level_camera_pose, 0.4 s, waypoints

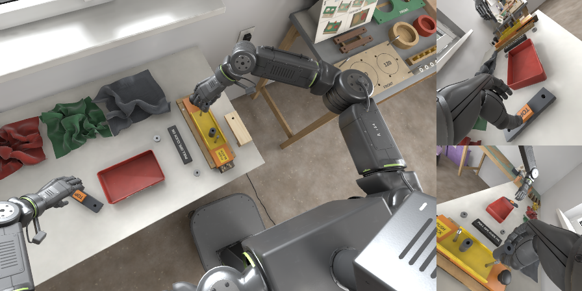R 66 682 334, 0 100 0, -87 0 -50, 17, tips 12 25 104, 17 56 105, 3 54 105, -10 51 103, -23 52 92. L -338 784 45, 0 100 0, -60 0 -80, 44, tips 13 -11 104, 18 -68 105, 3 -67 105, -10 -68 102, -23 -70 92. Base. Camera 866, 14 95 27, 99 -15 0
R516670334500600500413500450017t500500500i500500500m500500500r500500500l500500500 L415696261500600500440500420044t500500500i500500500m500500500r500500500l500500500 B500500500

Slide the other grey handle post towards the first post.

R518689331499600501413500451002t501510497i500494498m500497499 Lt500501500r499500500
